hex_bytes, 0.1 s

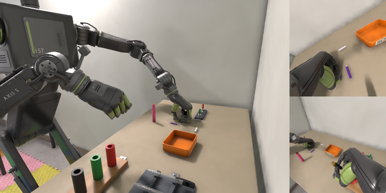R -86 183 480, 19 83 52, 94 1 -35, 0, tips 19 35 106, 19 55 107, 6 45 63, -10 43 56, -22 41 51. L 155 333 691, -9 98 -15, -87 0 49, 0, tips 18 -39 105, 19 -51 107, 6 -44 67, -10 -42 60, -21 -41 54. Base. Camera 1087, -1 27 96, 100 4 0

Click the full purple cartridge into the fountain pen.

800800800800800800FFF8008008008008008008008008008008008008008008008037FE7E9800800800FFF8008158008017DC80580180281580180C8227FC80D807800800800
